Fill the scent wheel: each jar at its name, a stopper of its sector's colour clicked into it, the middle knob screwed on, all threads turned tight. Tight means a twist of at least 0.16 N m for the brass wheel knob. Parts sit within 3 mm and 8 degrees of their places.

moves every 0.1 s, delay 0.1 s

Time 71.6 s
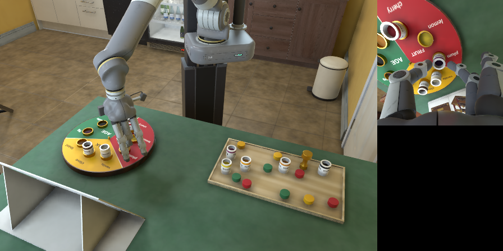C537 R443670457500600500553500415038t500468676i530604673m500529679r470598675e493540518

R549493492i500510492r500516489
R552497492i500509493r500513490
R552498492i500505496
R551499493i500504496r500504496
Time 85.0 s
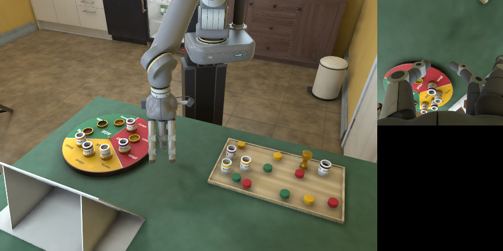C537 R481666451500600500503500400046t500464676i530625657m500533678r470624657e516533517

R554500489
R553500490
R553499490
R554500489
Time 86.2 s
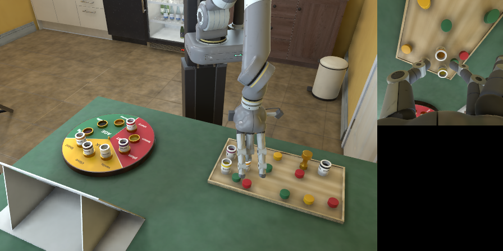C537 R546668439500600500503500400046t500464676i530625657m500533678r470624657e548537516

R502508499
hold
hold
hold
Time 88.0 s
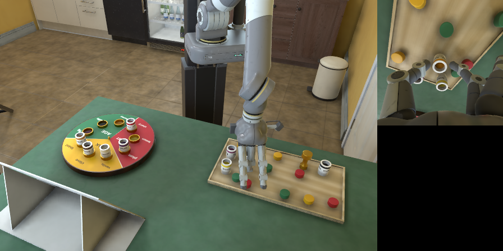C537 R547679438500600500503500400046t500464676i530625657m500533678r470624657e550543511

Rt500512500m500487500
Rt500505500m500499500
Rt500504498i500497502m500491496r500498502
Rt500510495i500493506m500481492r500493506
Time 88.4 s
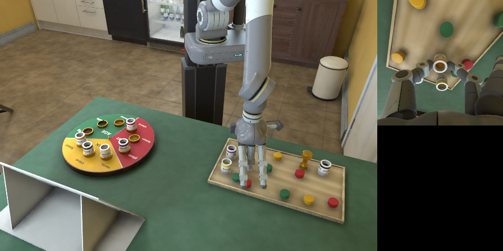C537 R547679438500600500503500400030t500472677i530625657m500526679r470624657e550543511

Rt500514494i500493506m500475490
Ri500492506m500478491r500492506
R499495501t500515495i500492506m500477491r500492506
R499487501i500492506r500492506
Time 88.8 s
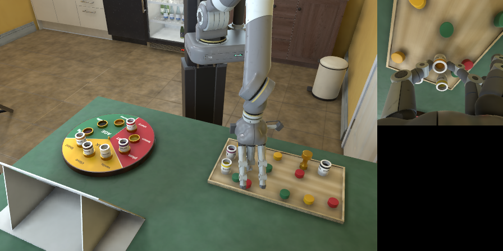C537 R547679438500600500503500400028t500473675i530617663m500524678r470617663e550543511

R495477502i500492505r500492505
R489467506i500492505r500492505e496481516
R478465511i500492505r500492505
R466471517i500492505r500492505
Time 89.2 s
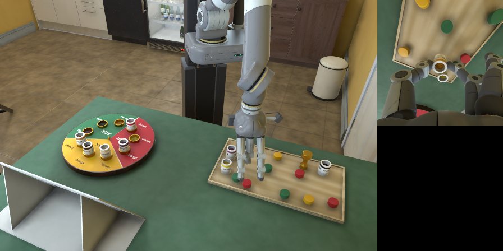C537 R545670439500600500503500400028t500473675i530607670m500524678r470607670e549538516

R458480521
R455488523
R454494523
R453498523
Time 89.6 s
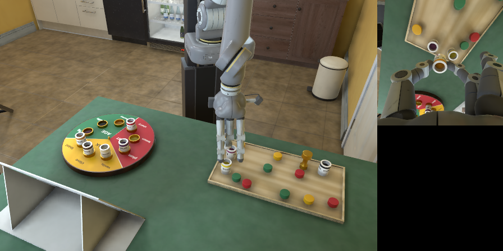C537 R528661448500600499503499400028t500473675i530599675m500524678r470600675e540528523

R453500523
R454500524
R454499524
R454499523
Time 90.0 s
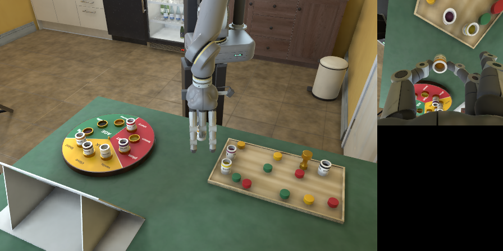C537 R507660458500600500503500400028t500473675i530599675m500524678r470599675e531524527

R454500523
R453500523
R453500524
R453500524
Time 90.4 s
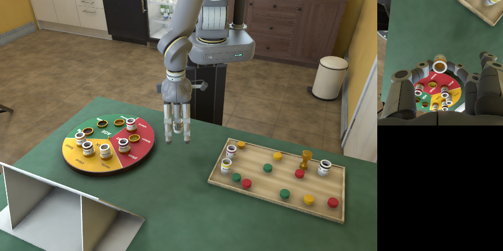C537 R486660469500600500503500400028t500473675i530599675m500524678r470599675e521522530

R454500524
R454500524
R454499523
R453499523e481503501
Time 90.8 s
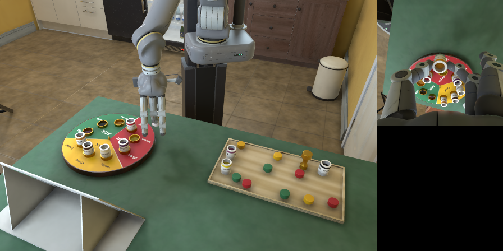C537 R466660479500600500503500400028t500473675i530599675m500524678r470599675e512522533

R453500523e481504500
R454501523
R454502524
R455504523
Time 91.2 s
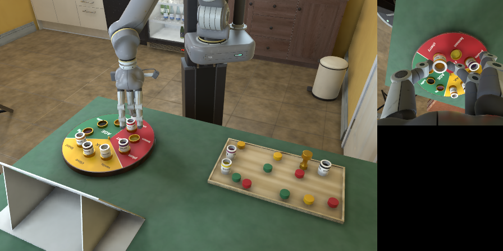C537 R445660489500600500503500400028t500473675i530599675m500524678r470599675e502523533

R463509519
R475516512
R488519506
R496516502
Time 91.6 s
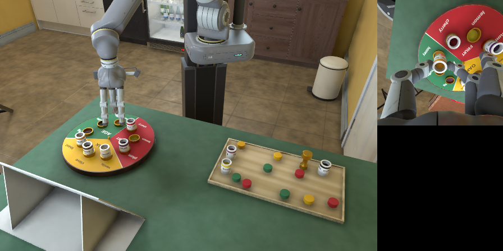C537 R429665498501600500503500400028t500473675i530599675m500524678r470599675e492528532

R500510501
R501505501
hold
hold
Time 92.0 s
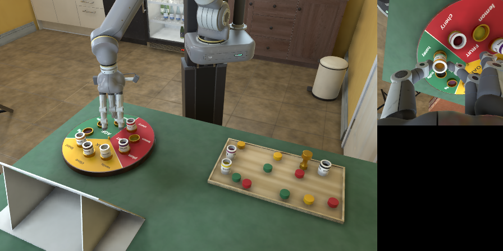C537 R428670498500600500503500400028t500473675i530599675m500524678r470599675e489530530

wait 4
R500500500
R500502499
R499504499
R499504500
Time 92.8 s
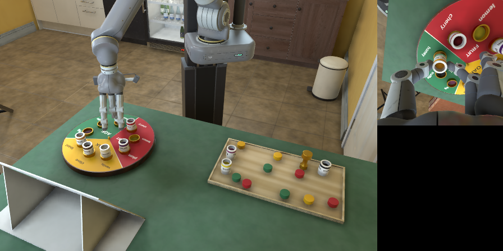C537 R428670498500600500503500400028t500473675i530599675m500524678r470599675e489530530

R500504500
R501505500
R501505500
R500505500
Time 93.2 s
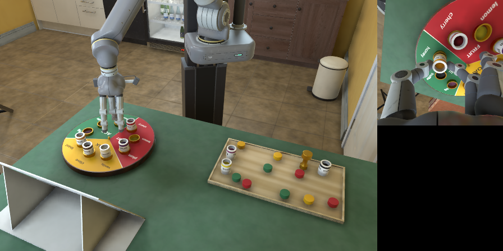C537 R428672498500600500503500400028t500473675i530599675m500524678r470599675e488531529

R500505500
R500504500
R500504500
R500504500
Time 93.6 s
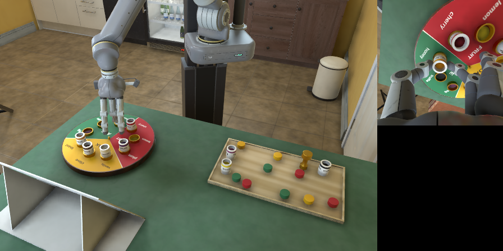C537 R428674498500600500503500400028t500473675i530599675m500524678r470599675e487533529

R500504500
hold
hold
R500500500t500512496m500483494
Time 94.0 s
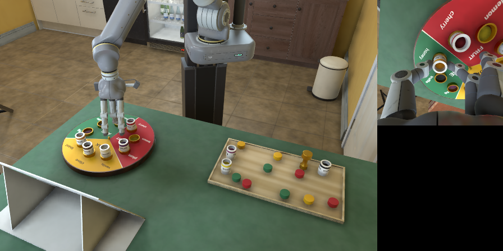C537 R428676498500600500503500400028t500473675i530599675m500524678r470599675e487533528

Rt500504499m500494499
R500499500t500499500m500501500
R501497500t500498500m500502500
R502490499t500497500m500503500
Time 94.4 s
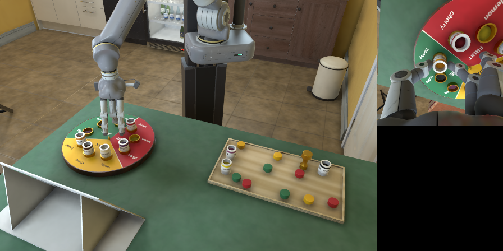C537 R428675498500600500503500400031t500472676i530599675m500526678r470599675e487533528

R506483498t500496500m500503500
R520480493t500493500i500512492m500506500r500512493
R535482488t500495500i500515491m500506500r500515491
R545488485i500516489r500514491
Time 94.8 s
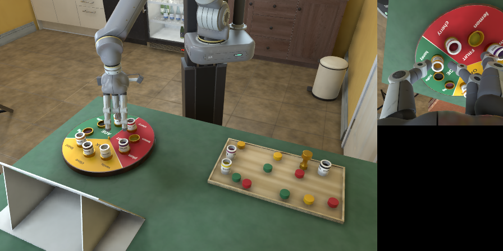C537 R434668496500600500503500400041t500467676i530605672m500530678r470605672e492529531

R549493483i500514489r500510493
R550497482i500511491r500506495
R550499482r500505496
R551500482i500504497r500507494
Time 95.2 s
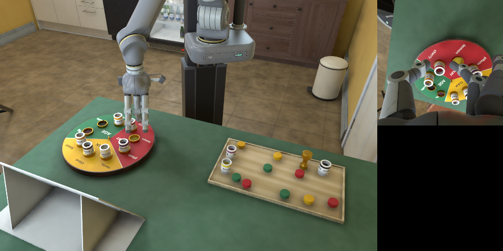C537 R455666488500600500503500400046t500465676i530622659m500533678r470618663e504523532

R551500482r500506495e527496498
R551500482e527497498
R550500482r500502498e525498499
R550500483
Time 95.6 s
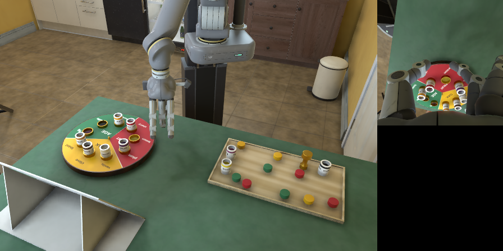C537 R478666480500600500503500400046t500465676i530625657m500533678r470624658e516522531

R550500483
R551499482
R551500482
R550500482
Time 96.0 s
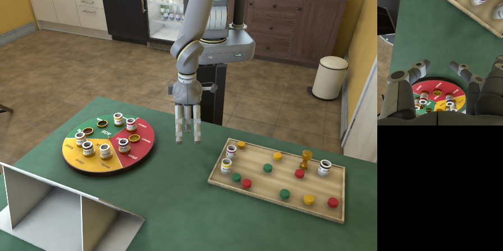C537 R500665473500600500503500400046t500465676i530624657m500533678r470625657e527521531

R550500482
R550500482
R550500483
R550500482
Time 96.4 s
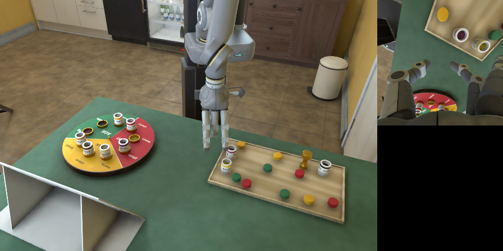C537 R523666465500600500503500400046t500465676i530624657m500533678r470625657e537523530

R550500482
R551500482
R551500482
R550500483
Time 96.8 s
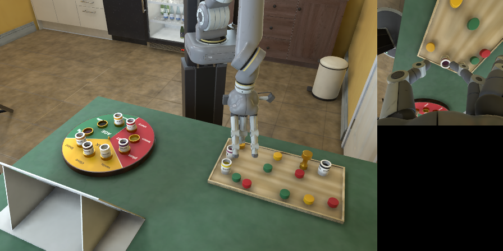C537 R545666457500600500503500400046t500465676i530624657m500534678r470625657e547527528

R550500482e526513495
R550500482
R551500483
R550500483
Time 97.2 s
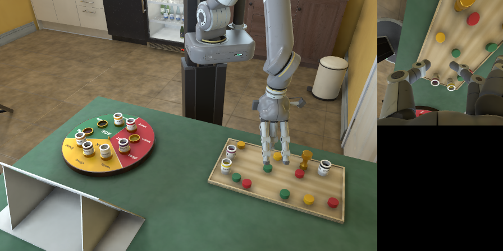C537 R568666449500600501503501400046t500465676i530624657m500534678r470625657e558533525

R550500482
R550500482
R550501482
R549502483
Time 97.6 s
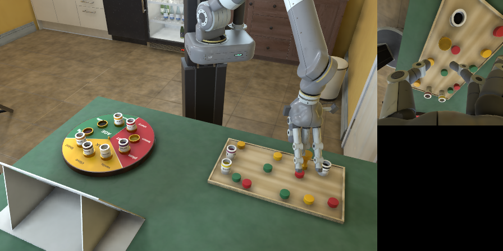C537 R590666441499600501503501400046t500465676i530624657m500534678r470625657e568541522

R547503483
R541504486
R532507489
R519510493
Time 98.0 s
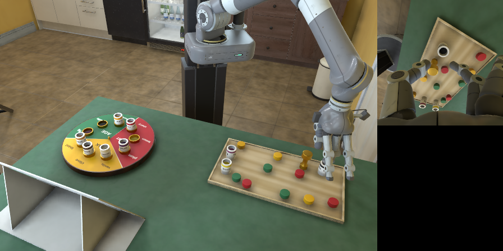C537 R609667435499600501503501400046t500465676i530624657m500534678r470625657e577554517

R508512497
R502507499
R500502500
hold
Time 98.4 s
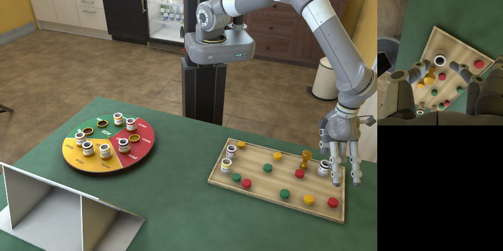C537 R613671433500600500503500400046t500465676i530624657m500534678r470625657e579559515

hold
hold
R499504500
R499509500
R500515500
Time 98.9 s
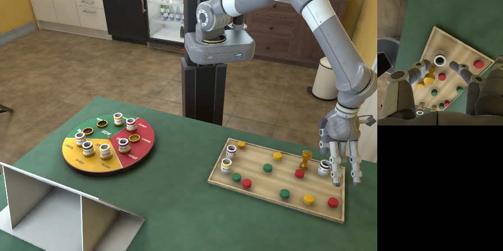C537 R613672433500600500503500400046t500465676i530624657m500534678r470625657e579559515

R500517500
R499515500
R499509499
R500504500
